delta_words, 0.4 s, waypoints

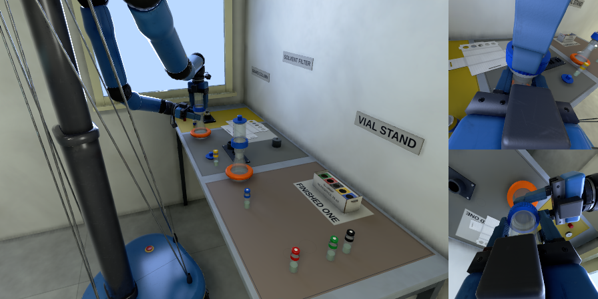R -138 439 1367, -1 100 0, -92 -1 38, 66. L -138 497 1367, 95 18 -24, -24 0 -97, 41. Base. Camera 1419, -1 46 89, 100 2 0

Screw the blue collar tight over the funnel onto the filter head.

R right 0 cw 45 close 8 L up 1 tipaway 0 close 8 B500500500
